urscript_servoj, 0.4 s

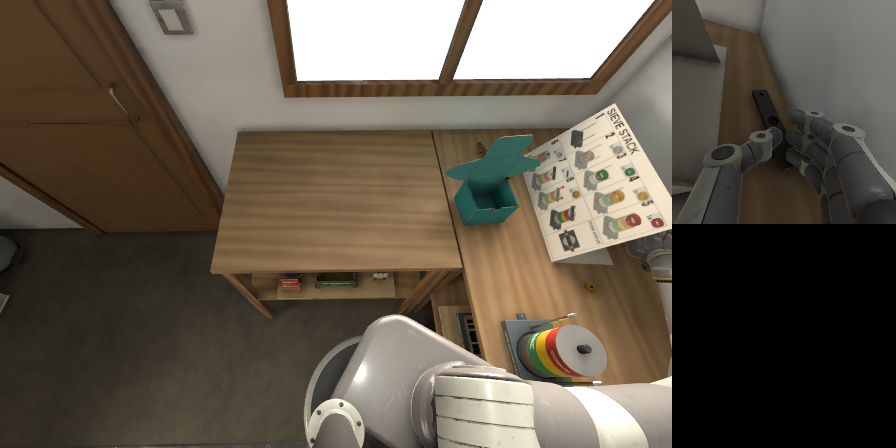R joints 65 102 73 55 -50 14 18, 856 -408 49, 88 2 -48, 19 -93 30, 4, tips 0 -15 176, 30 13 178, 0 13 178, -30 14 178. Torso joints 844. Base. Camera -4 190 875, 41 24 -88, 51 -86 0
servoj([1.1294, 1.7788, 1.2782, 0.9572, -0.8691, 0.2412, 0.3201])
rq_move(248)
set_thumb([0.000, -0.015, 0.176])
set_index([0.030, 0.013, 0.178])
set_middle([0.000, 0.013, 0.178])
set_ring([-0.030, 0.014, 0.178])
set_torso([0.844])
set_base([0.000, 0.000, 0.0000])

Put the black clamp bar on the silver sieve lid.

servoj([1.2999, 1.7240, 1.1894, 1.1781, -0.8519, 0.1704, 0.3644])
rq_move(249)
set_thumb([0.000, -0.014, 0.176])
set_ring([-0.030, 0.012, 0.178])
set_base([0.000, 0.000, 0.0003])
